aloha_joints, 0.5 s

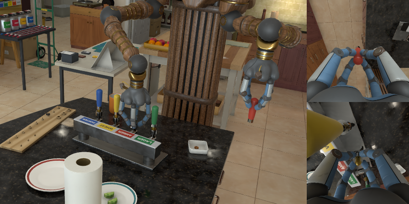R joints 9 92 -111 66 -79 72 126, 797 28 134, 0 0 -100, -32 95 0, 26, tips 0 -22 178, 23 -4 179, 3 23 178, -22 3 178. L joints 53 91 -76 65 85 -103 150, 795 528 360, 0 0 -100, 74 -67 0, 23, tips 0 22 179, 21 1 179, 0 -21 178, -22 0 179. Torso joints 482. Base. Camera 2074 653 860, -85 -36 -40, -42 90 8
[0.919, 1.594, -1.333, 1.143, 1.490, -1.790, 2.618, 0.12, 0.000, 0.022, 0.179, 0.021, 0.001, 0.179, 0.000, -0.021, 0.178, -0.022, 0.000, 0.179, 0.157, 1.610, -1.937, 1.147, -1.377, 1.253, 2.193, 0.13, 0.000, -0.022, 0.178, 0.023, -0.004, 0.179, 0.003, 0.023, 0.178, -0.022, 0.003, 0.178, 0.482, 0.000, 0.000, 0.000]

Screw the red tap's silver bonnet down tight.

[0.919, 1.594, -1.333, 1.142, 1.490, -1.790, 2.617, 0.04, -0.001, 0.013, 0.173, 0.012, 0.000, 0.175, 0.000, -0.006, 0.170, -0.012, 0.000, 0.174, 0.158, 1.614, -1.935, 1.152, -1.375, 1.255, 2.204, 0.19, 0.000, -0.030, 0.178, 0.030, -0.002, 0.178, 0.002, 0.031, 0.178, -0.030, 0.001, 0.178, 0.482, 0.000, 0.000, 0.000]
